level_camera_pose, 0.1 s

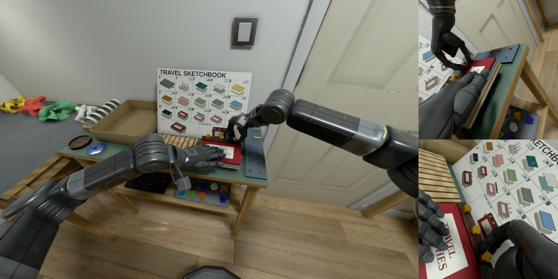R 101 382 411, -5 100 0, -51 -3 86, 21, tips 10 30 124, 24 64 125, 6 68 125, -10 41 58, -22 41 52. L -30 426 285, 9 99 8, -77 12 -62, 30, tips 56 -104 75, 27 -143 96, 4 -154 102, -18 -145 98, -40 -123 85. Base. Head 4 33. Camera 1258, -1 68 73, 100 1 0
R525595353495600500449497586021t500500500i500500500m500500500r500500500l500500500 L493607321509599508423512438030t500500500i500500500m500500500r500500500l500500500 B500500500 E500500

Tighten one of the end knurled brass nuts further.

R525595353495600500434497575026t504497501i499502500m501499500r500499506l500499503 L492609321504600503422505437015m500521518r500501501l500501501
